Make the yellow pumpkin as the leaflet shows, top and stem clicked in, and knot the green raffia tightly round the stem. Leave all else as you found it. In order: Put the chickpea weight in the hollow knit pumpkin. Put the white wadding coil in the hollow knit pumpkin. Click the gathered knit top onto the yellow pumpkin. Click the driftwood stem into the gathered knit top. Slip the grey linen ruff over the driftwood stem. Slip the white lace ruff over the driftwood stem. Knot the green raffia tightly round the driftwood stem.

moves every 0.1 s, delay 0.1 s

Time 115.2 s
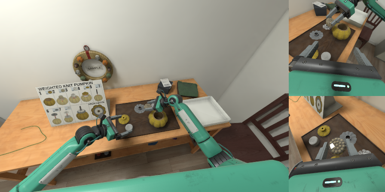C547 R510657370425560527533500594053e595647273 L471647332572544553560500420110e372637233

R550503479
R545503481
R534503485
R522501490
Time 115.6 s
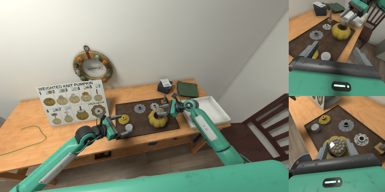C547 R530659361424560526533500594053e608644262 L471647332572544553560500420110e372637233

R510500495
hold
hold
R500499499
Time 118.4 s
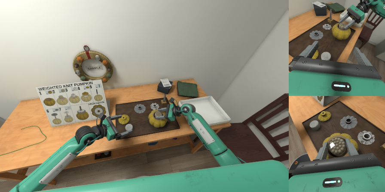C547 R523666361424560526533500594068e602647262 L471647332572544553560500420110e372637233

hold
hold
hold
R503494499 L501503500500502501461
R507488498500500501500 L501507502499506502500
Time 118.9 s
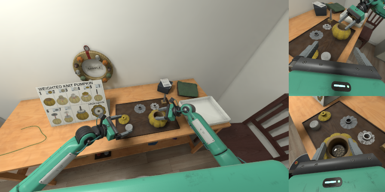C547 R523666361424560526533500594068e603647262 L471647332572544553559500420108e372637234

R521485496501499502500 L500513506499510504500
R536486493501499504500e520492487 L500519508499514506500
R545486492501498505500e523491483 L501522509498517507500
R547485491501498505500e524489484 L501523509498518507500
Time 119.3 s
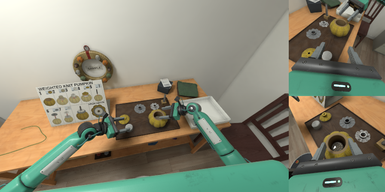C547 R534660359422557526532500595068e611644257 L472654335577550540545502411071e368632245

R548484491502498504500e524487485 L500523509498518507500
R548485491502498505500e521487485 L499523509498518507500
R548485491501498505500e519487487 L499523509498518507500
R547485491501498505500e517488489 L499524509498517507500
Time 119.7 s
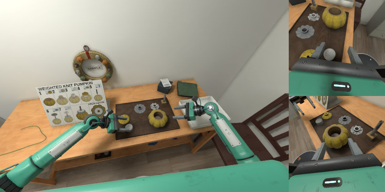C547 R555654355417550525529500596068e620638250 L472664340579559517519503402071e371630259

R545485491501497504500e515489490 L499523509498517507500
R541486492501498504500 L499520509498515507500
R530490493501498503500 L498515507498511505500
R518493495501499502500 L499509503499508503500
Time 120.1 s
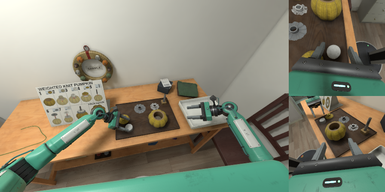C547 R571649352414546523526500597068e625634246 L472673344575566499498501400071e376630268

R507496497 L499504501
hold
R499499499
hold
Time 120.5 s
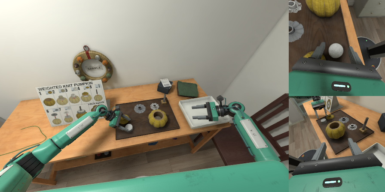C547 R576647351413544523525500597068e626633245 L472675345573568493490500400071e378630272

hold
hold
R499499499
R498499499
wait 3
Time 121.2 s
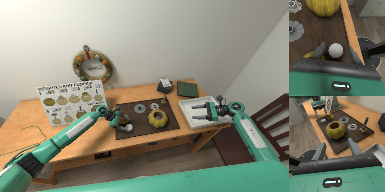C547 R576647351413544522525500597068e626633245 L472675345573568493491500400071e378630272

L500503498
L502509498
L504516498
L505520498
L504518498
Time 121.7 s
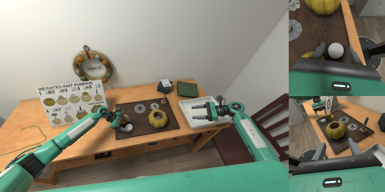C547 R576647351413544522525500597068e626633245 L473681344573568493491500400071e381632271

L502512499
L501506499
hold
hold
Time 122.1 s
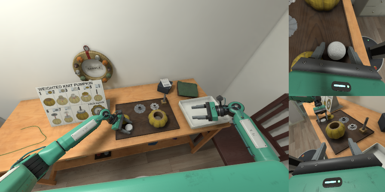C547 R576647351413544522525500597068e626633245 L474685344573568493491500400071e382633271

hold
L499499499500500501473
hold
hold
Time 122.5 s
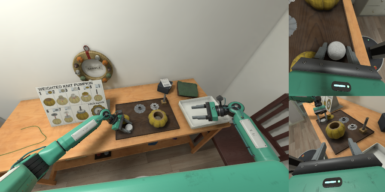C547 R576647351413544522525500597068e626633245 L474685344573568493491500400044e382633271

hold
hold
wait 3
L500493499
L502486500
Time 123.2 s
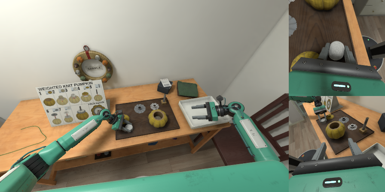C547 R576647351413544522525500597068e626633245 L474684344573568493491500400044e382633271

L511477503500496500500
L521471507501492499500
L528466509501489500500
L531464510500488500500
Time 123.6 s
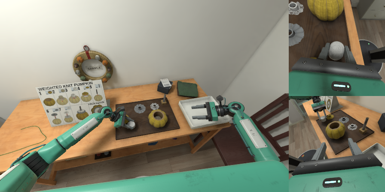C547 R576647351413544522525500597068e626633245 L482673347573568501501500400044e382632274

L535466510500488500500
L537471512500488499500e522506514
L540479512500487499500
L542486513501487500500
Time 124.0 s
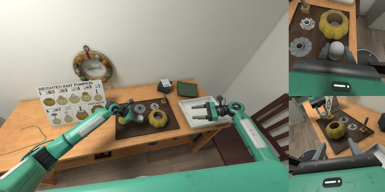C547 R576647351413544522525500597068e626633245 L498661352572568514519499402044e391633280

L542493512501488500500
L539498512501490500500
L528501508500493500500
L517501504500495500500
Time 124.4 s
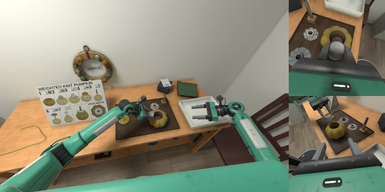C547 R576647351413544522525500597068e626633245 L514660357569568524533500406044e404636285

L506500501
L501500500
hold
L499499499
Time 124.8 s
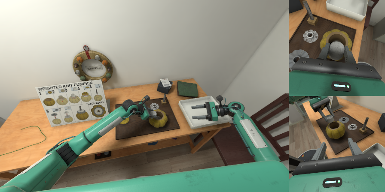C547 R576647351413544522525500597068e626633245 L516660358568568526535500406044e407637285

hold
hold
hold
L498499499
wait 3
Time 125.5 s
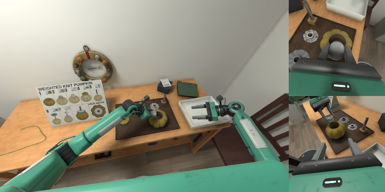C547 R576647351413544522525500597068e626633245 L516660358568568526535500406044e406637285

L504499500
L509499502
L517499504
L522500506
L519500505
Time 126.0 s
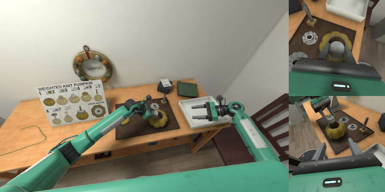C547 R576647351413544522525500597068e626633245 L521660359568568525535500406044e412637288

L512500503
L505503500
L500508499
L499511499
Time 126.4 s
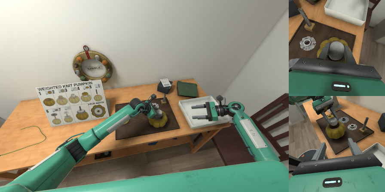C547 R576647351413544522525500597068e626633245 L526662360568568525535500406044e415637288

L499510499
L499506499
hold
hold
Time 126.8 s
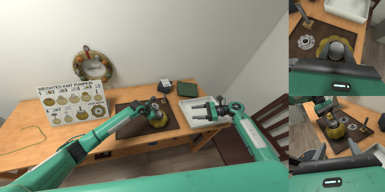C547 R576647351413544522525500597068e626633245 L526666361568568525535500406044e416638288

hold
L500499499500500500524
hold
hold
hold
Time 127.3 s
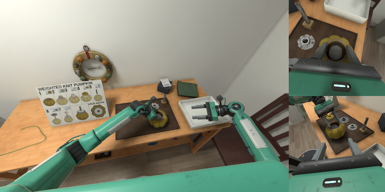C547 R576647351413544522525500597068e626633245 L526666361568568525535500406068e416638288

hold
hold
L496493499501499500488
L491488501
L477488505501496499500
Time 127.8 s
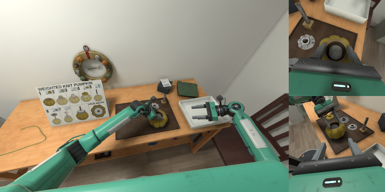C547 R576647351413544522525500597068e626633245 L525664361568568526536500407056e414637288

L463491508501494498500
L453497507501493497500
L449502506501492498500
L449507502501492498500
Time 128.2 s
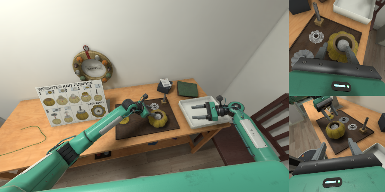C547 R576647351413544522525500597068e626633245 L509662364567566533544500410056e402637282

R500499499 L450510499501493498500
L450513498501494498500e471501473
L450514498501493498500
L450514498501493498500
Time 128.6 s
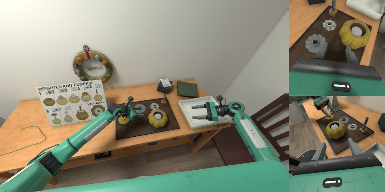C547 R576647351413544522525500597068e626633245 L488667365565564541553500415056e389638270

L450514498502493499500
L452513497501493499500
L456512498501493498500
L468509498501495498500
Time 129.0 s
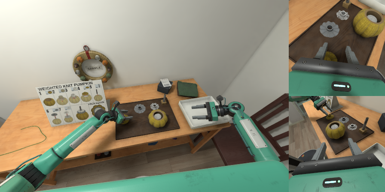C547 R576647351413544522525500597068e626633246 L467673364562562549562500422056e378635260

L480505499501497499500
L490502499
hold
hold
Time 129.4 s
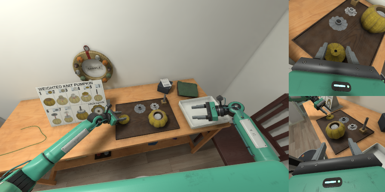C547 R576647351413544522525500597068e626633246 L459675364561560552565500424056e375635257

hold
hold
hold
L501499499
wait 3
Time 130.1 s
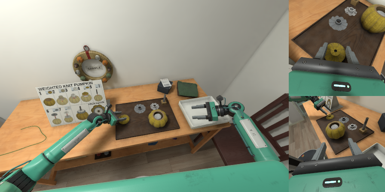C547 R576647351413544522525500597068e626633246 L460675364561560552565500424056e376635257

L498501499
L497503498
L499506499
L502509500
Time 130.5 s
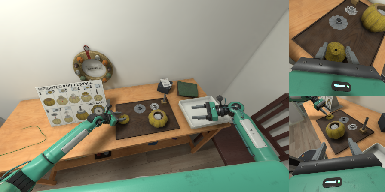C547 R576647351413544522525500597068e626633246 L459677364561560552565500424056e376635257

L503511501
L502511502
L501507501
hold
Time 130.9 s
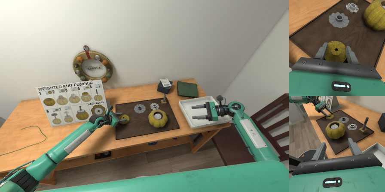C547 R576647351413544522525500597068e626633246 L460681365561560552565500424056e378636258

hold
hold
L499499499500500500460
L499499499500500500460
L499499499500500500460
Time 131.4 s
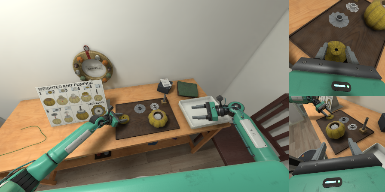C547 R576647351413544522525500597068e626633246 L460681365561560552565500424034e378636258

L500499499500500500467
hold
hold
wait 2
L501492499
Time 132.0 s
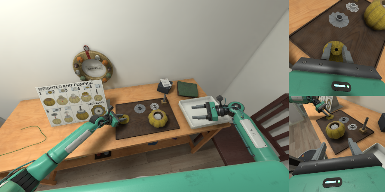C547 R576647351413544522525500597068e626633246 L460681365561561552565500424033e378636258

L504484499500501500500
L517475497500503500500
L530469495500506500500
L538465494500508500500
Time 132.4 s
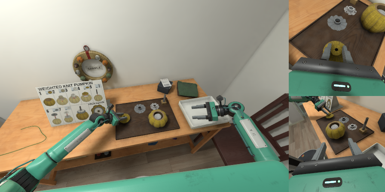C547 R576647351413544522525500597068e626633246 L464676365562561550564500423033e378636259

L541465494500509500500
L544468494500509500500
L547474493500509500500
L550481492500510499500
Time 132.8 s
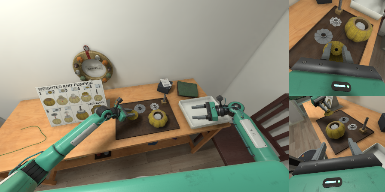C547 R576647351413544522525500597068e626633246 L484660362568561541552500415033e386636271

L551488492500510499500
L550495493501509500500
L547501493501508500500
L535502494500506500500
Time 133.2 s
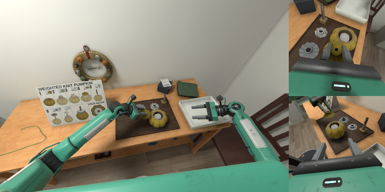C547 R576647351413544522525500597068e626633245 L506656359573561532539500408033e399637280

L521501495
L509500497500501500500
hold
hold
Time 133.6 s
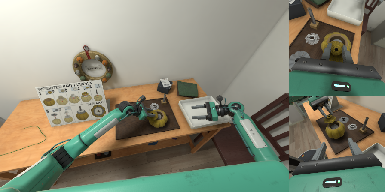C547 R576647351413544522525500597068e626633245 L514657357574561528536500407033e403638281

hold
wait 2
L498499499
hold
L498499499
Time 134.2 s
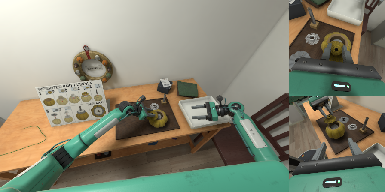C547 R576647351413544522525500597068e626633245 L514657358574561528536500407033e403638281

hold
hold
hold
L505499500
L512499502
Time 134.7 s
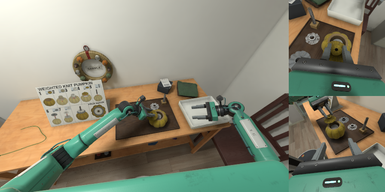C547 R576647351413544522525500597068e626633245 L514657358574561528536500407033e403638282

L521500505
L527500506
L523500505
L515500502
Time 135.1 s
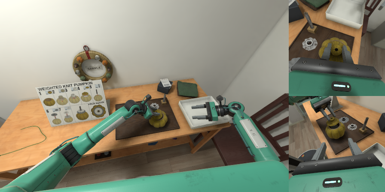C547 R576647351413544522525500597068e626633245 L524658360574561528536500407033e412638286

L507503500
L501508499
L499511499
L499513499
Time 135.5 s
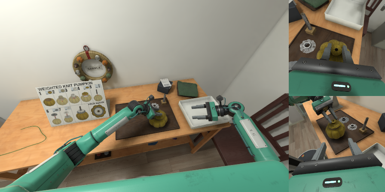C547 R576647351413544522525500597068e626633245 L526661361574561528536500407033e414639285

L499513499
L499513499
L499517499
L499521499
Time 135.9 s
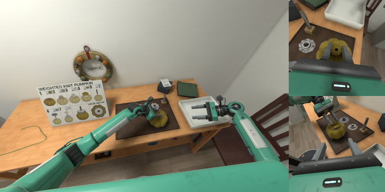C547 R576647351413544523525500597068e626633246 L527663362575559529535500406033e414639286

L499522499
hold
L499522499498500504500
hold
hold
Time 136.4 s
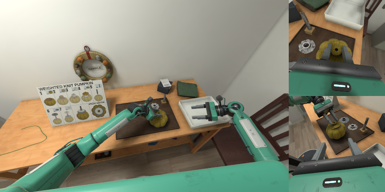C547 R576647352413544523525500597068e626633247 L527663362577557529535501406033e414640286

L499515499
L499507499
L499500499
L499493499
